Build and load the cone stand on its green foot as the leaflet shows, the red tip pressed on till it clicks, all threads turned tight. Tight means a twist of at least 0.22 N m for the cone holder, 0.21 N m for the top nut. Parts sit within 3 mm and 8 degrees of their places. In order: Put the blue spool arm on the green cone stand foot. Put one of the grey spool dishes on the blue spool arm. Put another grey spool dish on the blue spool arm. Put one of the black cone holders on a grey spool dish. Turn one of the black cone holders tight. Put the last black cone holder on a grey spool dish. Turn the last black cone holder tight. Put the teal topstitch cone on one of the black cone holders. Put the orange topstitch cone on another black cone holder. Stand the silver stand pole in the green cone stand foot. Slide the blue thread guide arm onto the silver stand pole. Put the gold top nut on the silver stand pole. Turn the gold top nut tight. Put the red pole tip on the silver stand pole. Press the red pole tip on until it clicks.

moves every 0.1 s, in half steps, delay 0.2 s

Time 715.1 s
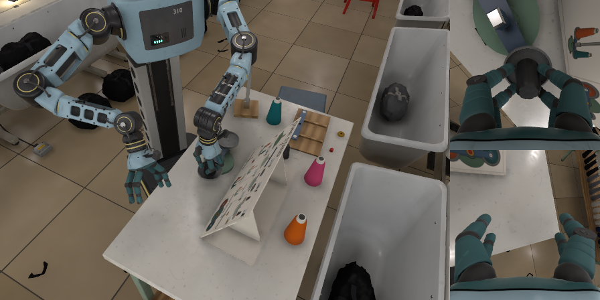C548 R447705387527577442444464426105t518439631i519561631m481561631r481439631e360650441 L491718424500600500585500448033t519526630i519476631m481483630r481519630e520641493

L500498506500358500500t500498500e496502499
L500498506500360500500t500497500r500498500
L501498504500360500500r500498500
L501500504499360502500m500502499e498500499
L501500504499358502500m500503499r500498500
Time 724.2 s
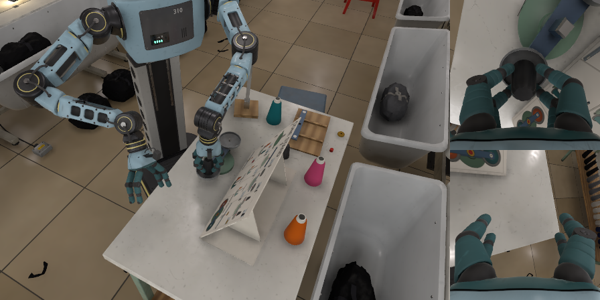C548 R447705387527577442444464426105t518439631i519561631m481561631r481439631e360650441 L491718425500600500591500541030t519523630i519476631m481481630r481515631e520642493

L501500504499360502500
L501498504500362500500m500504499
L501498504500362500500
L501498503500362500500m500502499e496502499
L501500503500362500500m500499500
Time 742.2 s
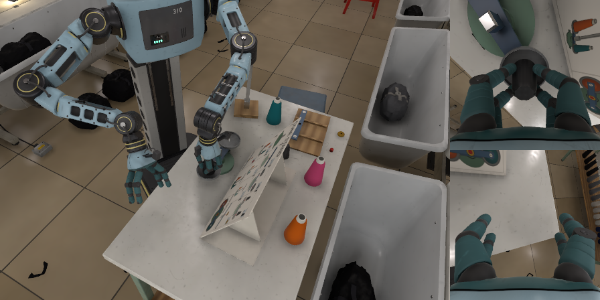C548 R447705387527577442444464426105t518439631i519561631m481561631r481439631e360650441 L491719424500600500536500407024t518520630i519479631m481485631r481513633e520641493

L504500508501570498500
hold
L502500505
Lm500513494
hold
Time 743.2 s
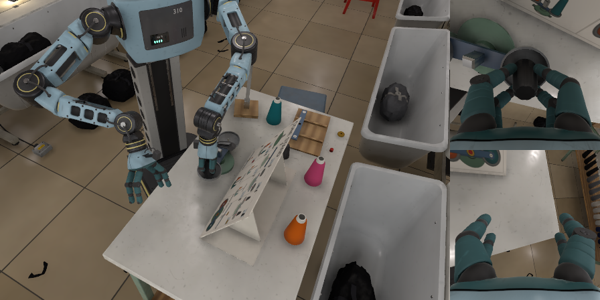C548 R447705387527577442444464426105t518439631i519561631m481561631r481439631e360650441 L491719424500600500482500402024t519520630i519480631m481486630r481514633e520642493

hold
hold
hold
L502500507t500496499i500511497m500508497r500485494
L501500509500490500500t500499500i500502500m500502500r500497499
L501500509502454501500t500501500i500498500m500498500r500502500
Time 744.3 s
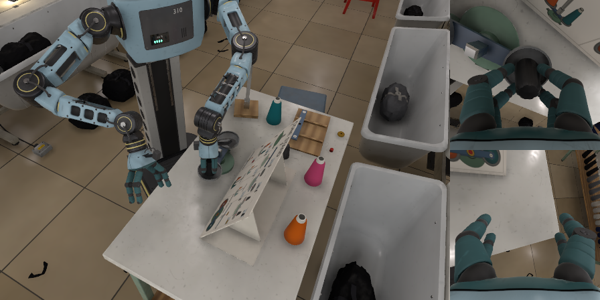C548 R447705387527577442444464426105t518439631i519561631m481561631r481439631e360650441 L491719425500600500536500407036t519527631i519475631m481481631r481520633e521642493

L502500505500364500500t500499499
L502500505502364501500e496502501
L502500507502364501500
L502500507502366501500t500498500r500497500
L500500506500366500500t500496501
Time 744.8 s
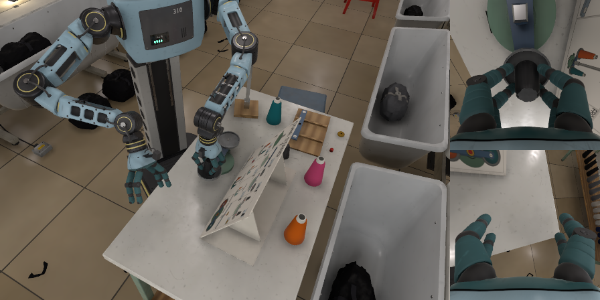C548 R447705387527577442444464426105t518439631i519561631m481561631r481439631e360650441 L491719425500600500594500467035t519526630i519475631m481480631r481521632e520642493

L501500504500366500500r500498500e497498501
L501500504500364500500t500498500
L501498504499364502500
L499498504499366502500m500502499
L499498504499366502500
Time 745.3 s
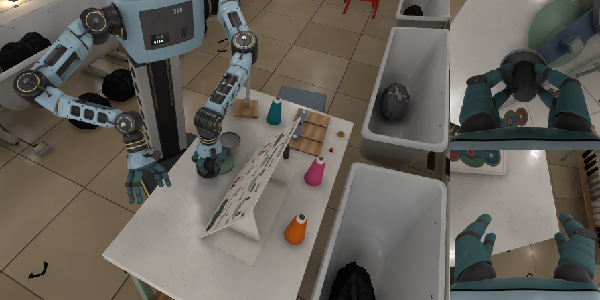C548 R447705387527577442444464426105t518439631i519561631m481561631r481439631e360650441 L491719425500600500574500567031t519522630i519475631m481479631r481519632e520642493

L499498504500366500500e494500498
L501498504500374500500m500502499
L501498504500410500500r500501500
Lm500497500r500504500
hold
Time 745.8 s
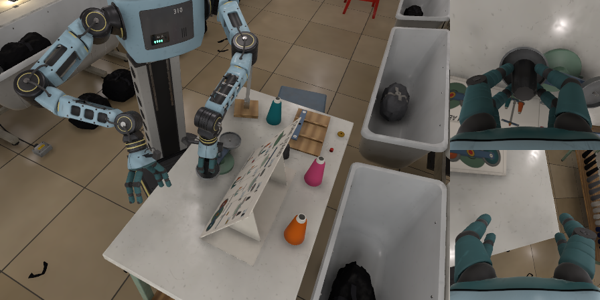C548 R447705387527577442444464426105t518439631i519561631m481561631r481439631e360650441 L491719425500600500503500600031t519522630i519475631m481481630r481519632e520642493

Lt500501501m500496501r500507500
Lt500502501m500497501r500505499
Lr500503499
Lt500496501i500505500m500504501r500492499
Lt500495500r500494499
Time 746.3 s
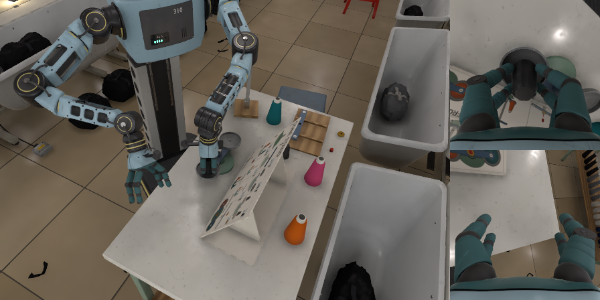C548 R447705387527577442444464426105t518439631i519561631m481561631r481439631e360650441 L491719425500600500496500600033t519524631i519475631m481476631r481526632e521642493

Lt500495500i500505500m500505500r500494500
Lt500499500i500500499m500506500r500495500
Lm500506500r500495500
Lm500501500r500495500
Lt500498499i500501500m500503499r500499499
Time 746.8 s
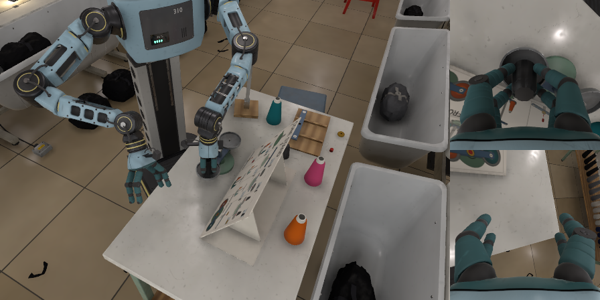C548 R447705387527577442444464426105t518439631i519561631m481561631r481439631e360650441 L491719425500600500496500600028t519521632i519477631m481482632r481517631e521642493

L501500503t500494498i500508498m500509496r500493497
Lt500490497i500514496m500516494r500487495
Lt500490497i500514496m500517494r500486495
L501498503500524500500t500492497i500510497m500513495r500490496
L501498503500568500500m500512496
L499498502500608500500t499493498
L499498504500632500500i500511497m500513495r500489496e496494499
L501498504500640500500t499492497i500513496m500515494r500487495
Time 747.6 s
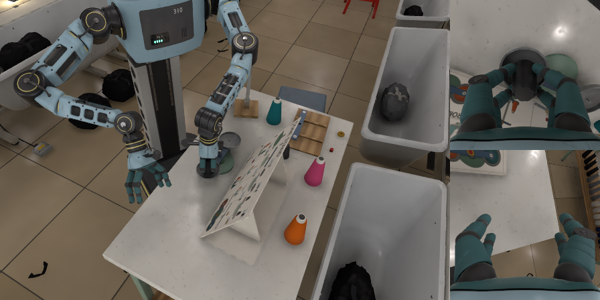C548 R447705387527577442444464426105t518439631i519561631m481561631r481439631e360650441 L491719425500600500517500599023t519518630i519479630m481483631r481515630e520643493

L501498504500642500500t500490497i500514496m500516494r500486495
L501498504500642500500i500515495m500517493r500486494
L502498505500642500500
L502498505500642500500t499491497i500516495e496498499
L502500505500642500500
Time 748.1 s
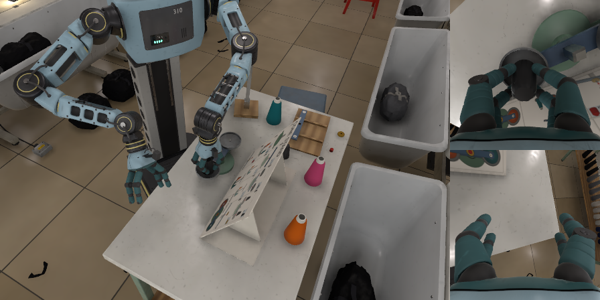C548 R447705387527577442444464426105t518439631i519561631m481561631r481439631e360650441 L491719425500600500596500529022t519517630i519479630m481483631r481514630e520642493

L502500505500642500500
L502500507500642500500
L504500508501642498500e496496499
L504500508501642498500
L504500508501644498500
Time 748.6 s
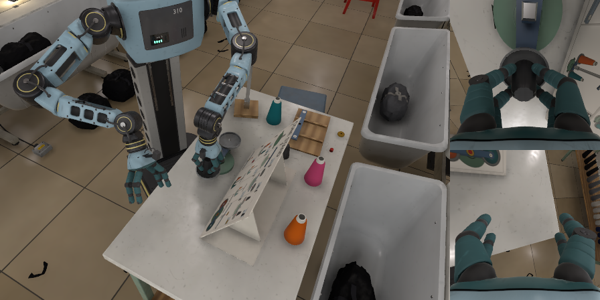C548 R447705387527577442444464426105t518439631i519561631m481561631r481439631e360650441 L491719425500600500581501441022t519518631i519480630m481483631r481515630e520642493

L504500508500644500500
L504500508500618500500
L504500506500574500500
hold
hold
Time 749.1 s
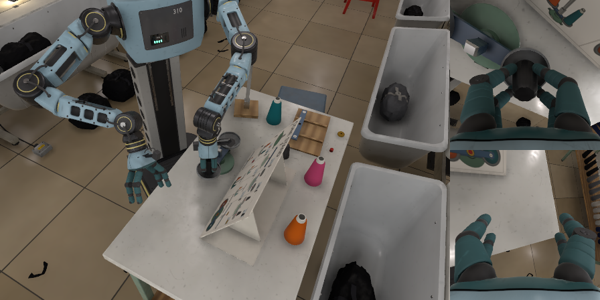C548 R447705387527577442444464426105t518439631i519561631m481561631r481439631e360650441 L491719425500600500497500400022t519519631i519481630m481484631r481516630e520642493

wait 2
Lt500492498i500510497m500512496r500488496
Lt500497499i500503499m500504499r500496499
Lt500501500i500499500m500499500r500501500
Lt500503500i500497500m500497500r500503500
Lt500504500i500495500m500495500r500504500
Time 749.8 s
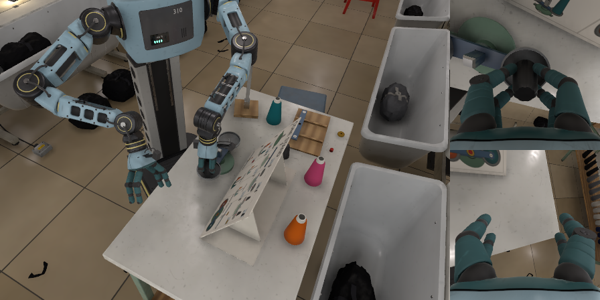C548 R447705387527577442444464426105t518439631i519561631m481561631r481439631e360650441 L491719425500600500488500401024t519520631i519480630m481484631r481517631e520642493

L502498505t499508500i500491500m500488500r500510500
Lt499508500i500495501m500490500r500511500
Lt499504500m500494500
L499498502500498500500t500499500r500502500
L500496500500486500500t500498500r500499500e494494498
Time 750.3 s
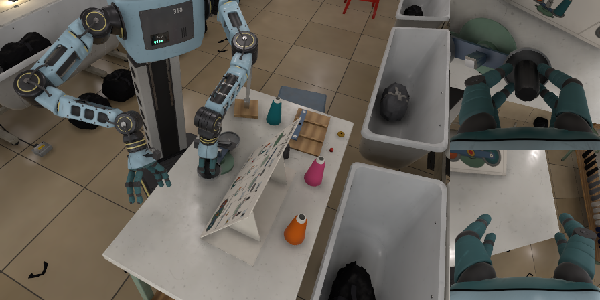C548 R447705387527577442444464426105t518439631i519561631m481561631r481439631e360650441 L491719425500600500489500401041t518529631i519472631m481473631r481529631e520642493

L500496500500468500500
L500496500500432500500
L502496501500400500500
L501498503498376499500e496498499
L501498503498368499500
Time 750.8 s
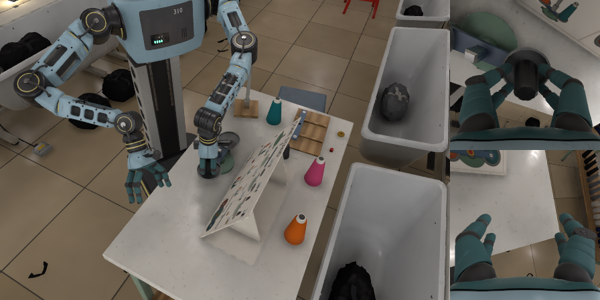C548 R447705387527577442444464426105t518439631i519561631m481561631r481439631e360650441 L491718425500600501512500401039t518528631i519473631m481473631r481528631e520642493

L501498504500364500500
L501498503500364500500
L501498503500364500500e494502498
L501500503500364500500
L501498504499364502500
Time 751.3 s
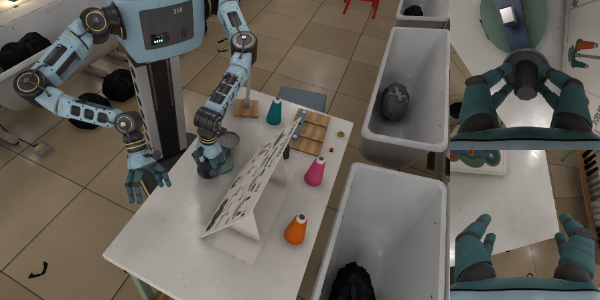C548 R447705387527577442444464426105t518439631i519561631m481561631r481439631e360650441 L491718425500600500592500462039t518528631i519473631m481473631r481528631e520642493

L501498504499364502500
L501498504500364500500e498500499
L501500504500364500500
L499498502500364500500
L499498502500364500500e496500501
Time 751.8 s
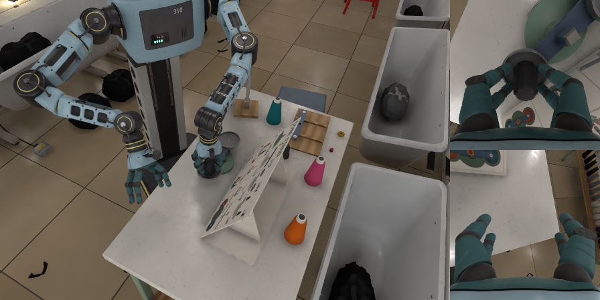C548 R447705387527577442444464426105t518439631i519561631m481561631r481439631e360650441 L491718425500600501588500548039t518528631i519473631m481473631r481528631e520642493

L501498503500364500500
L501500504500364500500
L501500504498364499500
L501498503498364499500e500500500
L501498503498364499500
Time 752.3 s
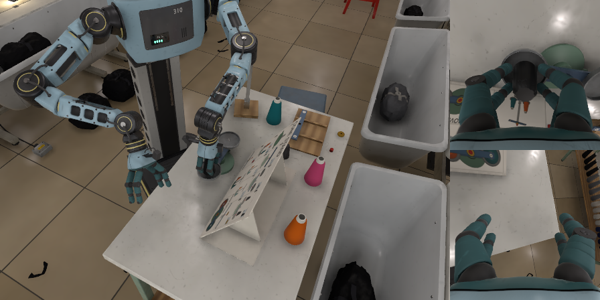C548 R447705387527577442444464426105t518439631i519561631m481561631r481439631e360650441 L491718425500600501509499600039t518528631i519473631m481473631r481528631e520642493

L501498503500364500500
L501498504500364500500e498500499
L501498503500364500500
L499498502498364499500
L499498502498364499500
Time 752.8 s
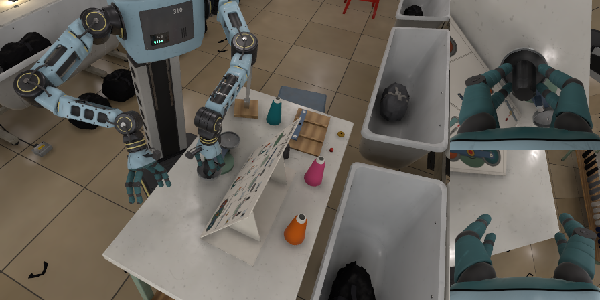C548 R447705387527577442444464426105t518439631i519561631m481561631r481439631e360650441 L491718425500600500422500562039t518528631i519473631m481473631r481528631e520642493

L501500504498364499500e498500499
L501498504500364500500
L501498503500364500500
L499498502500370500500
L499498502498408499500
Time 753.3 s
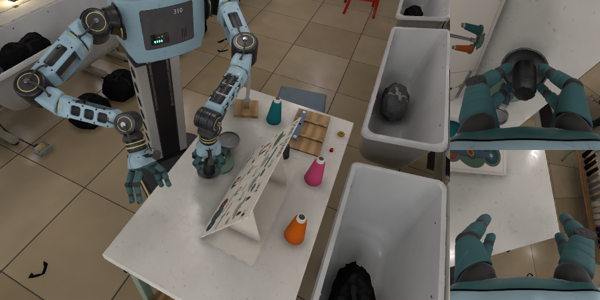C548 R447705387527577442444464426105t518439631i519561631m481561631r481439631e360650441 L491718425500600500405500469039t518528631i519473631m481473631r481528631e520643493

L501500504498450499500
L501500504
hold
hold
Lt500495500i500506500m500505500r500495500
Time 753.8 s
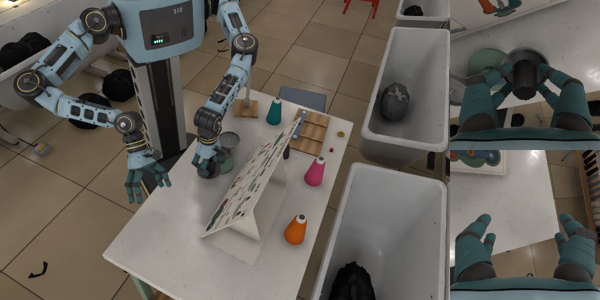C548 R447705387527577442444464426105t518439631i519561631m481561631r481439631e360650441 L491718425501600500432500426039t518528631i519473631m481473631r481528631e520643493

hold
Lt500495500i500506500m500505500r500495500
Lt500495500i500506500m500505500r500495500
Lt500495500i500506500m500505500r500495500
Lt500499500i500501500m500505500r500495500
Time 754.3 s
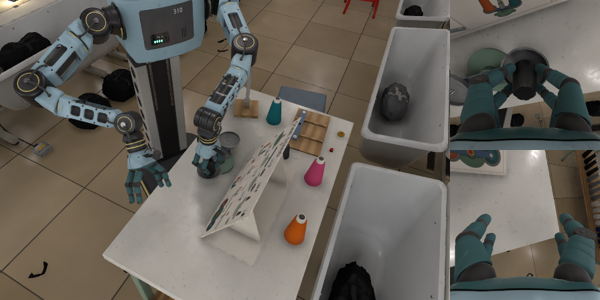C548 R447705387527577442444464426105t518439631i519561631m481561631r481439631e360650441 L491718425501600500432500427026t518521631i519479632m481479631r481522631e520643493

Li500500499m500505500r500495500
Lt500498499i500504498m500502499r500499499
Lt500493498i500511497m500507498r500494498
Lt500490497i500515496m500512496r500488496
L501498503500508500500i500513496m500512496r500488496
L501498503500546500500t500493498e497494497
L501498503500590500500t500493498
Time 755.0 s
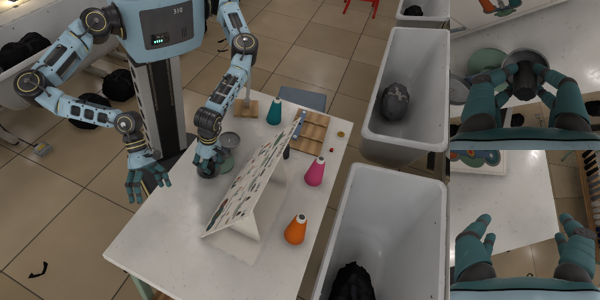C548 R447705387527577442444464426105t518439631i519561631m481561631r481439631e360650441 L491718425501600500432500427020t519518631i519482631m481482631r481518631e520643493

L501498503500624500500i500513496r500488496
L501498503500638500500t500492497i500514495m500513495r500486495
L501498503500642500500t500491497i500516494m500515494r500485494e498494499
L501498503500642500500t499490497i500517494r500484494
L501498503500642500500m500515494
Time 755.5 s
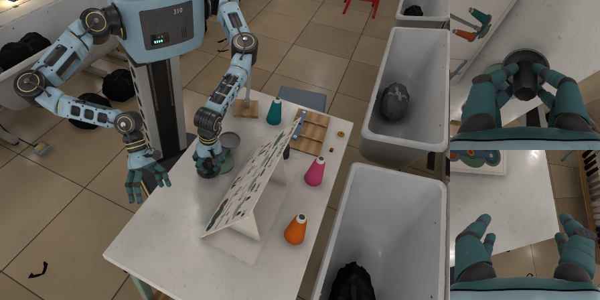C548 R447705387527577442444464426105t518439631i519561631m481561631r481439631e360650441 L491718425500600500401500488019t519518630i519483631m481483631r481518631e520643493

L501498504500642500500
L501498504500642500500
L501498504500642500500e497496497
L501498503502642501500
L501498503502642501500
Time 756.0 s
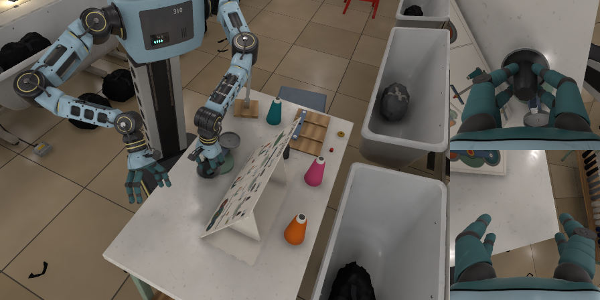C548 R447705387527577442444464426105t518439631i519561631m481561631r481439631e360650441 L491718425500600499447500585018t519517631i519483631m481483631r481518631e521642493

L501498503500644500500
L501498504500644500500e496498499
L501498503500644500500
L501498503501634498500
L501498503500596500500
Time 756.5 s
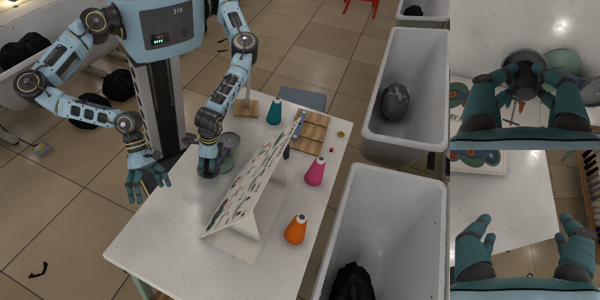C548 R447705387527577442444464426105t518439631i519561631m481561631r481439631e360650441 L491718425500600500546500589018t519517631i519483631m481483631r481518631e520642493

L501498504500552500500
hold
hold
hold
hold
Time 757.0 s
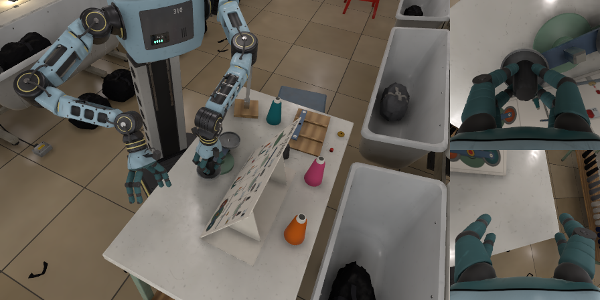C548 R447705387527577442444464426105t518439631i519561631m481561631r481439631e360650441 L491718425500600501579500562018t519517631i519483631m481483631r481518631e520642493

L501498503498540499500
L501498503498580499500e497496497
L501498503500612500500
L501498503500622500500
L501498504500624500500
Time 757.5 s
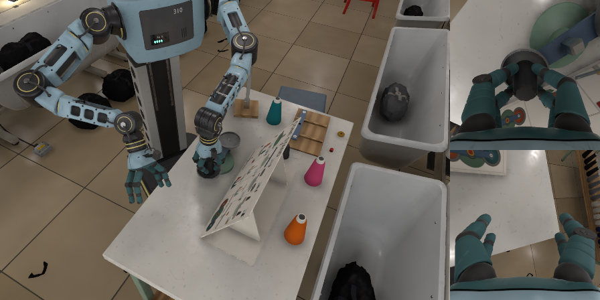C548 R447705387527577442444464426105t518439631i519561631m481561631r481439631e360650441 L491718425500600500597500523018t519517631i519483631m481483631r481518631e520642493

L501498504498624499500e499496497
L501498504500624500500
L501498503500626500500
L501498503500626500500
L501498503498626499500
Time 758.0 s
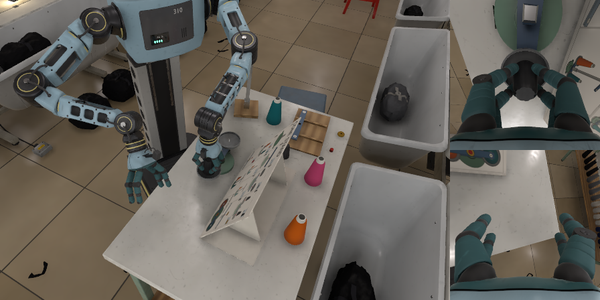C548 R447705387527577442444464426105t518439631i519561631m481561631r481439631e360650441 L491718425500600501578501438018t519517631i519483631m481483631r481518631e520641493

L501498503498624499500e500496500
L501498503498624499500
L499498502500624500500
L499498502500618500500
L499498502500584500500
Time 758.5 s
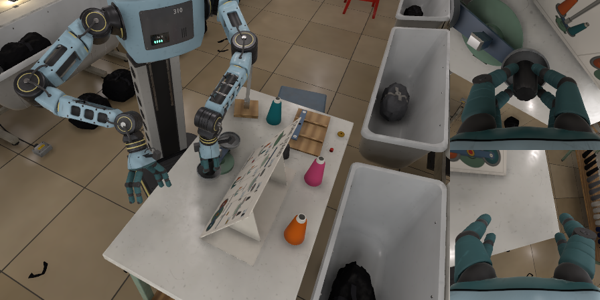C548 R447705387527577442444464426105t518439631i519561631m481561631r481439631e360650441 L491718425500600500499500400018t519517631i519483631m481483631r481518631e520641493

L501498503500546500500
hold
hold
hold
hold
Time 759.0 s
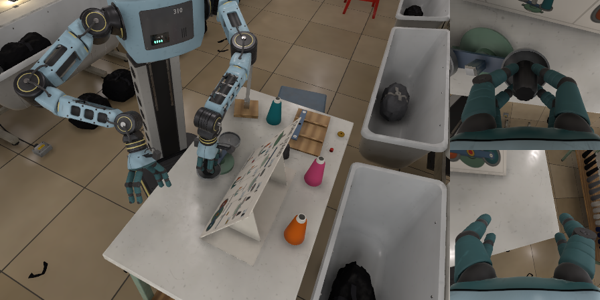C548 R447705387527577442444464426105t518439631i519561631m481561631r481439631e360650441 L491718425500600501471501404019t519517631i519483631m481483631r481518631e520642493

Lt500496498i500509497m500508497r500492497
Lt500499500i500499500m500499500r500499500
Lt500502500i500498500m500498500r500502500
Lt500504500i500496500m500496500r500504500
L501498504t500509500i500491500m500491500r500509500
Lt500510500i500490499m500490500r500510500
Lt500506500i500494499m500494500r500505500
Lt500502500i500498500
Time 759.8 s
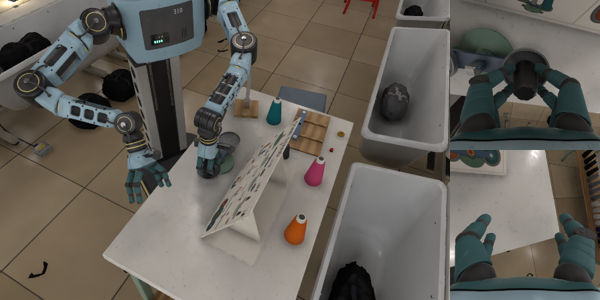C548 R447705387527577442444464426105t518439631i519561631m481561631r481439631e360650441 L491718425500600500471501404039t519528631i519473631m481473631r481527631e520642493

L499498502498494499500t500499500
L501498503498480499500
L501500503500452500500e496498501
L501500504499416502500
L499498504500388500500
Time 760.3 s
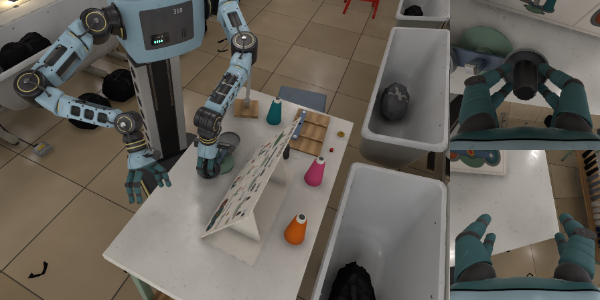C548 R447705387527577442444464426105t518439631i519561631m481561631r481439631e360650441 L491718425501600500481500402039t519527631i519472631m481472631r481528631e520642493

L501498504500372500500e495498496
L501498503500368500500
L501498503500366500500
L501498503500366500500
L501498503500366500500
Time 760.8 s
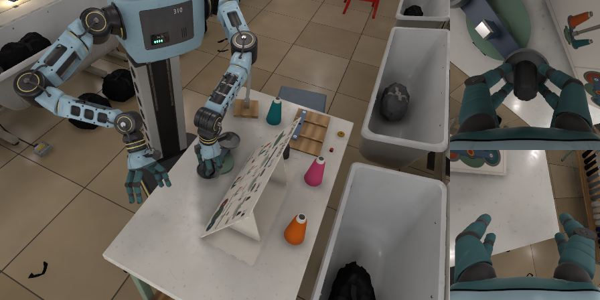C548 R447705387527577442444464426105t518439631i519561631m481561631r481439631e360650441 L491718425500600500563500423039t519527631i519472631m481472631r481528631e520641493

L501500503500366500500e494502498
L499500504500366500500
L499498504500368500500
L501498504500368500500e498500499
L501498503500366500500
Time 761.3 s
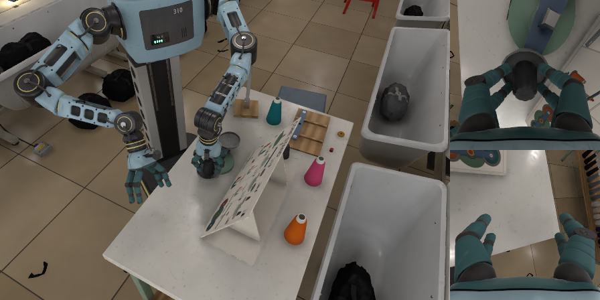C548 R447705387527577442444464426105t518439631i519561631m481561631r481439631e360650441 L491718425500600501600500509039t519527631i519472631m481472631r481528631e520642493

L501498503498366499500
L501498503498366499500
L501498504498366499500e500500500
L501498504499366502500
L501498503499366502500
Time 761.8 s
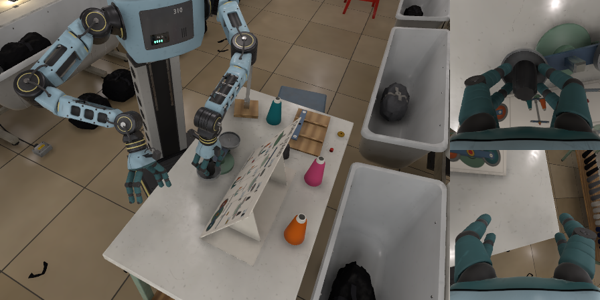C548 R447705387527577442444464426105t518439631i519561631m481561631r481439631e360650441 L491718425500600500549500587039t519527631i519472631m481472631r481528631e520642493

L501500503499366502500e497500497
L501500503500366500500
L501498503500390500500
L499498504500432500500
hold
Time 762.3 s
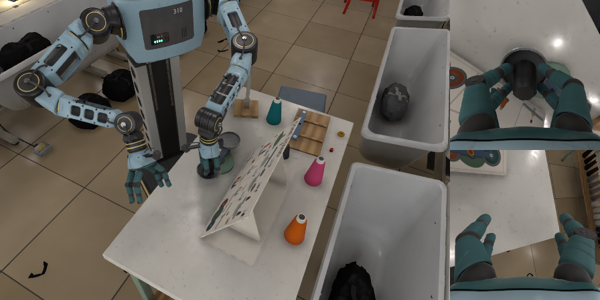C548 R447705387527577442444464426105t518439631i519561631m481561631r481439631e360650441 L491718425500600500453500588039t519527631i519472631m481472631r481528631e520642493

L501498504498492499500
L501498503
L501498503
hold
Lt500496500i500506500m500505500r500495500
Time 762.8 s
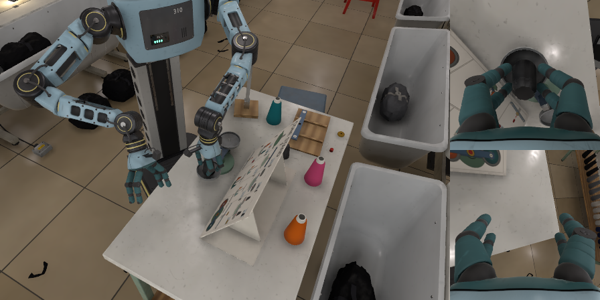C548 R447705387527577442444464426105t518439631i519561631m481561631r481439631e360650441 L491718425500600500446500584039t519527631i519472631m481472631r481528631e520642493

hold
Lt500496500i500506500m500505500r500495500
Lt500496500i500506500m500505500r500495500
Lt500496500i500506500m500505500r500495500
Lt500496500i500501500m500505500r500495500
Lt500496500m500505500r500495500
